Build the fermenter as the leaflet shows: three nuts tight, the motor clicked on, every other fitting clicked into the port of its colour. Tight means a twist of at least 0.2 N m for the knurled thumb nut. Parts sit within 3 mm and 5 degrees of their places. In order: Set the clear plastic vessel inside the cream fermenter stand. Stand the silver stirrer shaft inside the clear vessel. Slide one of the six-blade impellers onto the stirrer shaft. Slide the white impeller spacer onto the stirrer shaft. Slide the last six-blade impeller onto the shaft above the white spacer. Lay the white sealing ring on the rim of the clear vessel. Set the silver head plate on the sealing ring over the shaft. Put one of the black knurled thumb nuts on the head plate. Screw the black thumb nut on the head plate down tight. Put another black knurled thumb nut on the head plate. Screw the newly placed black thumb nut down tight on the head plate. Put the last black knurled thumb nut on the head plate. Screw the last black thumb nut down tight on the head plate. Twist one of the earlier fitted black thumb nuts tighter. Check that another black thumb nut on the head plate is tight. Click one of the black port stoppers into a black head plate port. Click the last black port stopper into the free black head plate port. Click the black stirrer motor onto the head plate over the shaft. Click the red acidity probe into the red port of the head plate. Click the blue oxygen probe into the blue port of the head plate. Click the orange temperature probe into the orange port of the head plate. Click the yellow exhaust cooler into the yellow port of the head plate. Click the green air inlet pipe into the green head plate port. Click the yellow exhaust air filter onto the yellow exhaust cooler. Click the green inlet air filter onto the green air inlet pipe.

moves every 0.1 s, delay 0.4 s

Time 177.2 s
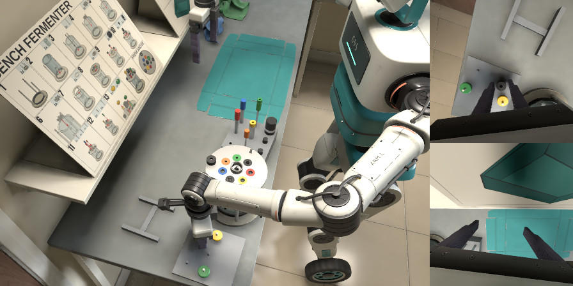C551 R492689506500600500542500591128e555627547 L489740355500600500483500599024e556651330

L500491500
L500480500
L500466501500498500500
L501456501500495499500
L502449504500486499500
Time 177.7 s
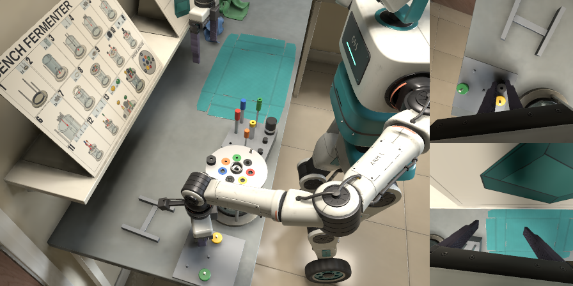C551 R492689506500600500542500591128e555627547 L489739355500600500483500599024e557651329

L504448508500477500500
L507450512500472500500
L510453517501470499500
L514459523501469499500
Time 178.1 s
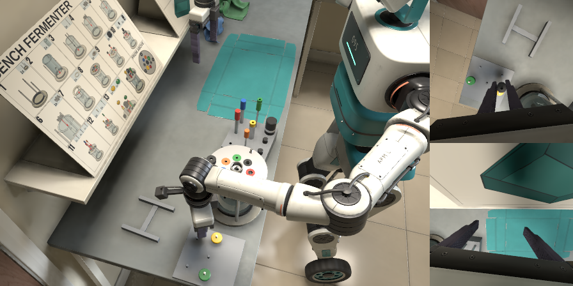C551 R492689506500600500542500591128e555627547 L489718356500600500468500595024e558644327

L517465530500469499500e500483502
L521473536500469499500
L524481540500468499500
L526490542500468500500
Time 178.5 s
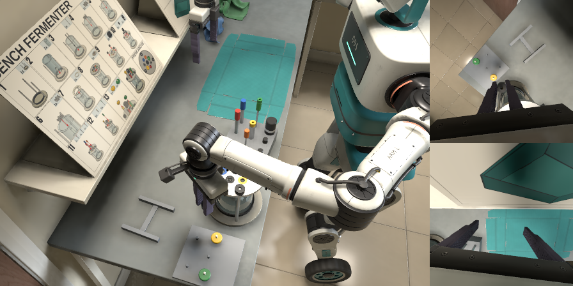C551 R492689506500600500542500591128e555627547 L494700363500600501434499575024e559636326

L528496542500468500500
L530499542501469499500
L532500540501470499500e494493508
L532501534501476500500
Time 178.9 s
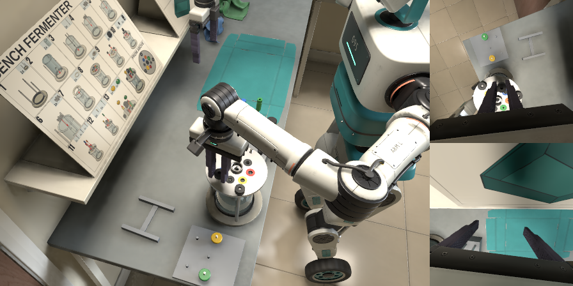C551 R492689506500600500542500591128e555627547 L504691380500600500407500536024e558631328

L531501527501484500500
L523503517501492499500
L514504509501497499500
L506503504
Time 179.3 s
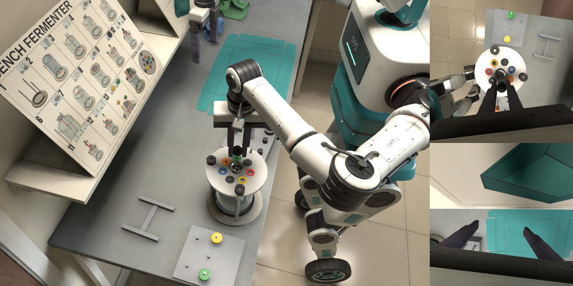C551 R492689506500600500542500591128e555627547 L518691397499600500400499495024e555629332

hold
hold
L500500499
hold
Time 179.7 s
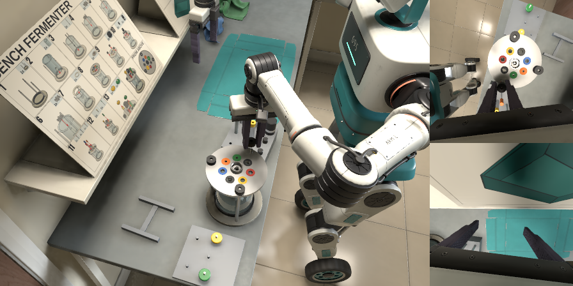C551 R492689506500600500542500591128e555627547 L525692402500600501401500487024e554629333

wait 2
L500503500499500500500
L500506499
L499507499
L499507500
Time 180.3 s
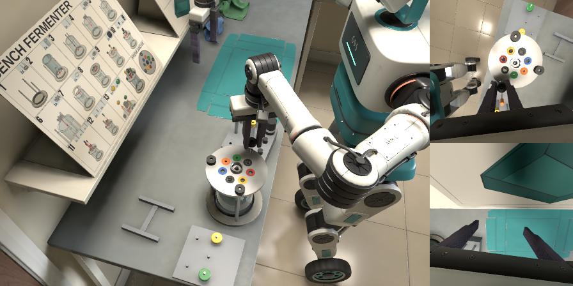C551 R492689506500600500542500591128e555627547 L525692402500600501401500487024e555629332

L500507500
L500508500
hold
hold
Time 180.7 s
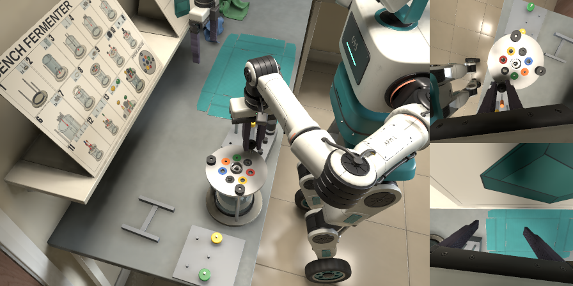C551 R492689506500600500542500591128e555627547 L525695402500600500401500487024e554630333

hold
L500507500
L500506500
L500504500
L500504501
L501503501
L501503500
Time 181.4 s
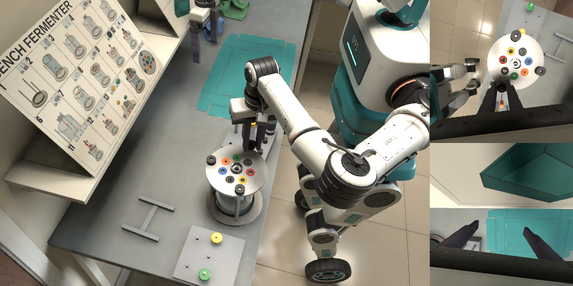C551 R492689506500600500542500591128e555627547 L525695402500600500401500487024e554630333

L501503499
hold
L501504499
L500504498
L499504499
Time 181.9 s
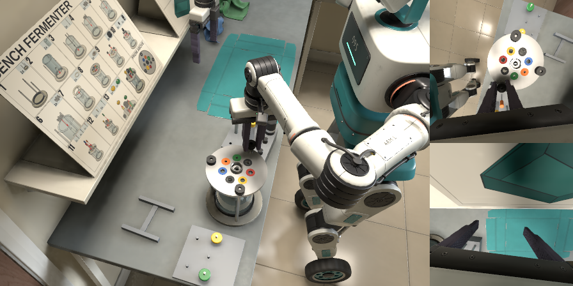C551 R492689506500600500542500591128e555627547 L525695402500600500401500487024e554630332

hold
hold
L498504500
L499503501
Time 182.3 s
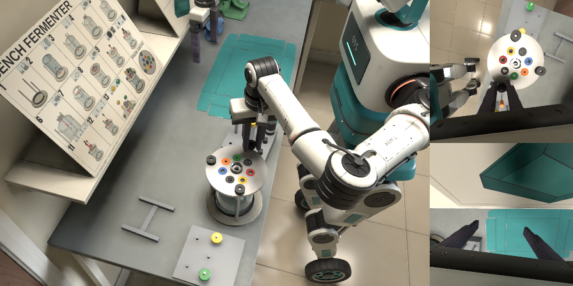C551 R492689506500600500542500591128e555627547 L525695402500600500401500487024e554630332

hold
L499504501
L500504502
L501503502
L502503502
